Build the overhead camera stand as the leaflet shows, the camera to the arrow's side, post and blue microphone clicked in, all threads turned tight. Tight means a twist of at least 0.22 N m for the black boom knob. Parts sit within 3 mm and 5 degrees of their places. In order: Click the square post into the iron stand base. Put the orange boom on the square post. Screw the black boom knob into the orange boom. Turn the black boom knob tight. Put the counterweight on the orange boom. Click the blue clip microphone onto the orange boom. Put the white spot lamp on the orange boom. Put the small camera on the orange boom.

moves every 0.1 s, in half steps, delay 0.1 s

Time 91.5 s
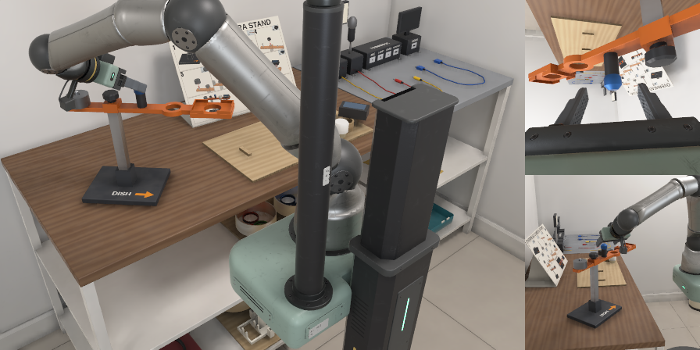C533 R419621532545558568417499556069e472561456

R538466554484494502500
R554468576481494505500
R563468585478494506500
R573478587476492505500
R579492583477490507500
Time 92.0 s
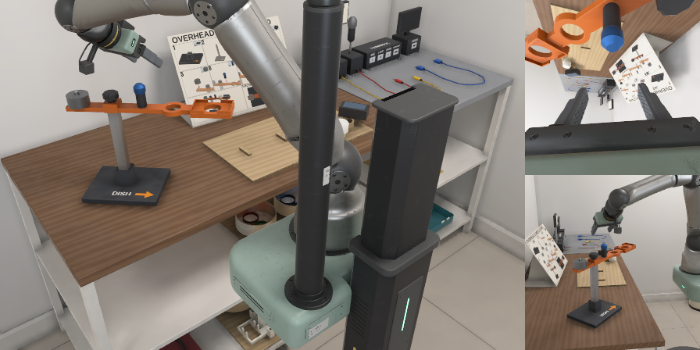C533 R432611549539571559414505551069e486552468

R585508575476492509500
R591522566477492507500
R594534559477492507500
R597540552476492509500
R597546547478492510500
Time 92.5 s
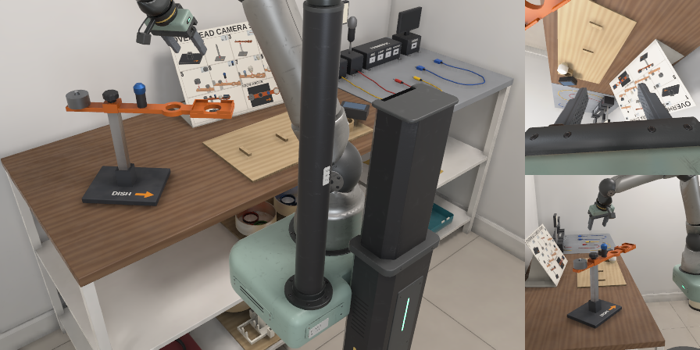C533 R457616568529585544410510542069e500547477

R595552542480492511500
R597554538480494511500
R597556538481494509500
R597554538483492508500
R597554538483492508500
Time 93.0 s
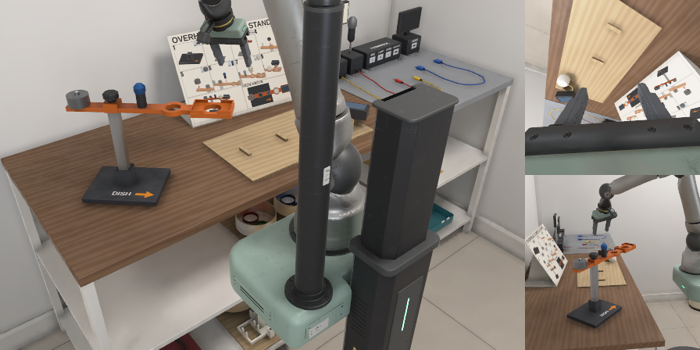C533 R481629578519594529407508535069e506546483

R598554536483494508500
R598554536485494509500
R598552536488494508500
R599552537489494506500
R599552537489492506500
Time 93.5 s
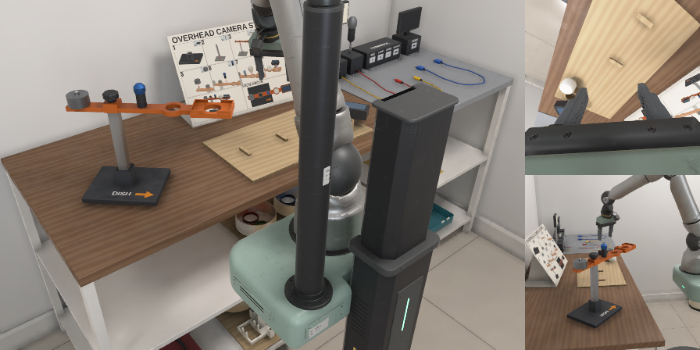C533 R508644588510598516404506527069e509549497

R602552536489492506500
R602550536491494505500
R600552535491494505500
R601552534490494507500
R597552534490494507500
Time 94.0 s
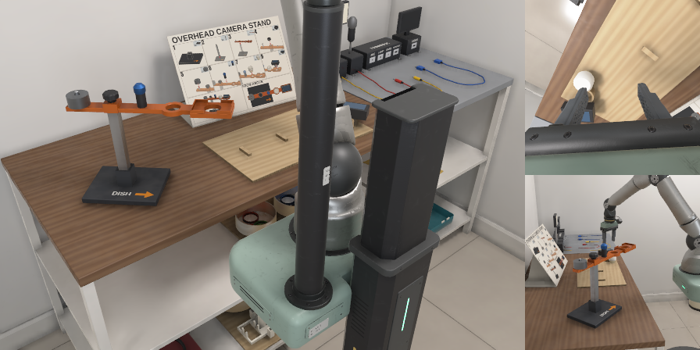C533 R535658599504600506402503521069e517558516

R586556529494496504500
R568562524495496502500
R538562512
R513556506
R500532500
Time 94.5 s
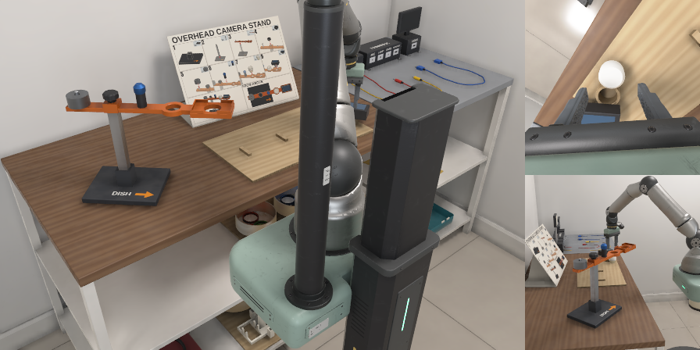C533 R556674606500600500401500516069e528570533

R500512500
hold
hold
R501520498e496510509
R501542498499500502500e497520516
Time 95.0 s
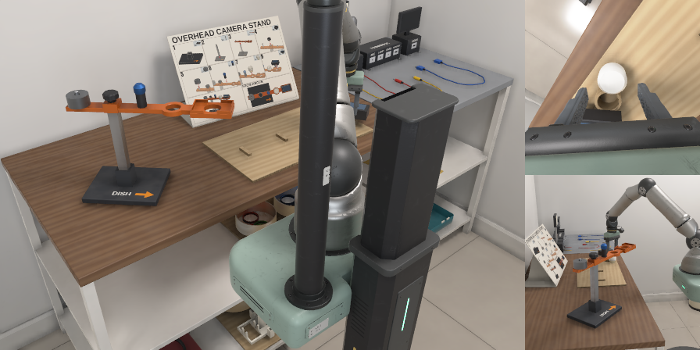C533 R556679606500600500401500517069e527572535

R500552500
R500548500
R501540498
R500528500
R500514500
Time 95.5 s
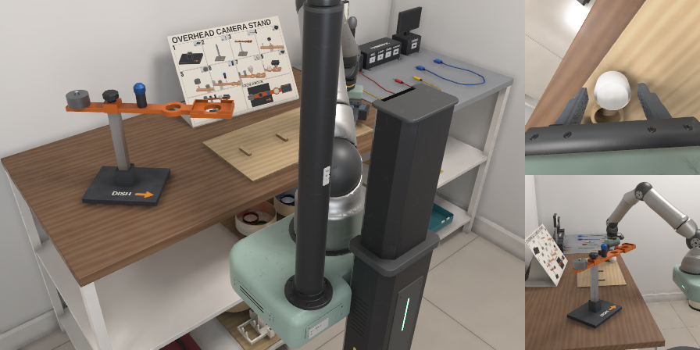C533 R556691605500600500401500517069e528578539

hold
hold
hold
R500500500500500500460
R500500500500500500460
R500500500500500500460
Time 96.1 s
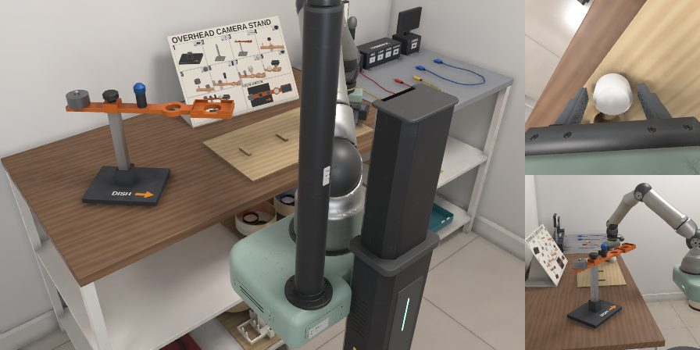C533 R556693605500600500401500517059e528578540

R500500500500500500490
R498484499500500500490
R498454499500500500490
R484434493
R461428480
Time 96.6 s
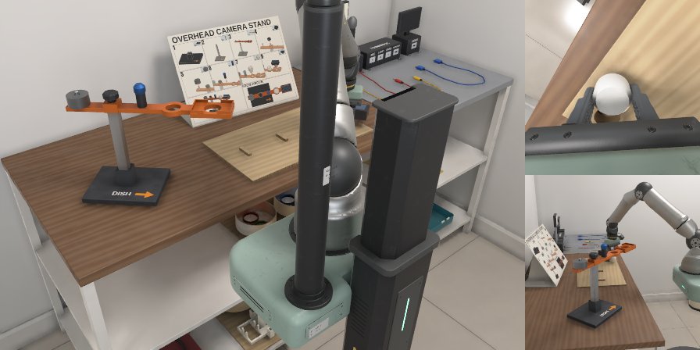C533 R555686605500600500401500517049e527574536

R436432467
R417438459
R408442455
R405444452
R408442451
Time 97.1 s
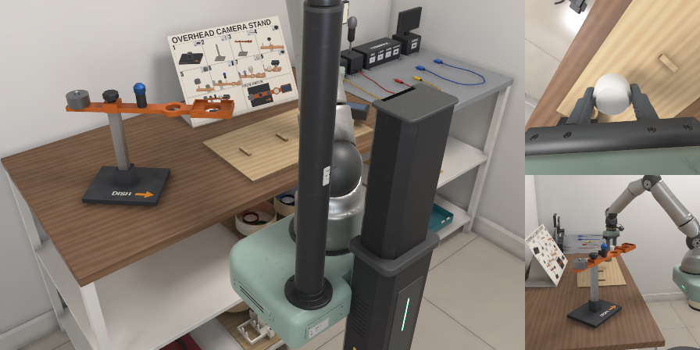C533 R537670596500600500401500516049e519562523

R408440451
R409438449
R411440450
R411438450
R411436450500498500500
